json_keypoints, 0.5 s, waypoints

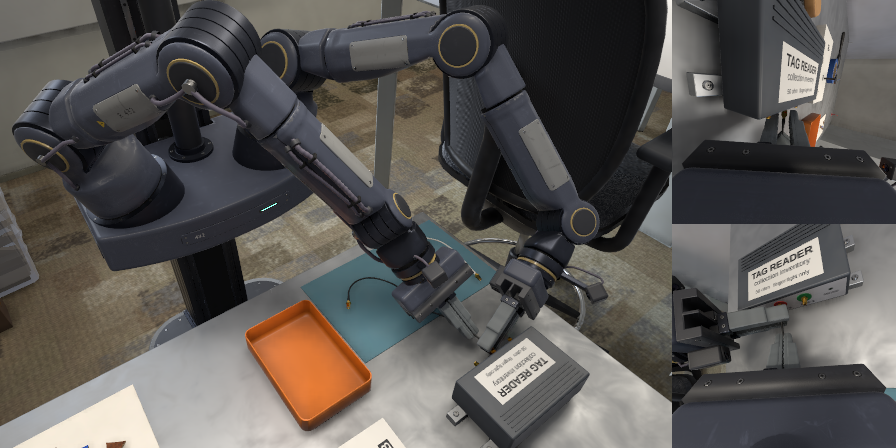R 575 183 40, 62 31 -73, 0 -92 -39, 1. L 613 187 42, 17 -84 -52, 0 -53 85, 14. Base. Camera 835 -236 662, -62 42 -66, 58 82 -2
{"right": {"points": [500.8, 145.9, 127.4, 574.7, 192.3, 44.3, 574.6, 173.5, 36.3]}, "left": {"points": [591.9, 287.7, 104.7, 612.8, 178.3, 56.9, 612.8, 196.4, 27.7]}, "base": [0.0, 0.0, 0.000]}

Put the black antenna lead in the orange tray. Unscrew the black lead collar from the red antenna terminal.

{"right": {"points": [500.7, 145.8, 127.5, 574.6, 191.8, 44.4, 574.5, 173.5, 36.5]}, "left": {"points": [592.1, 229.5, 152.1, 611.5, 168.8, 49.0, 611.6, 200.6, 36.0]}, "base": [0.1, 0.1, 0.000]}
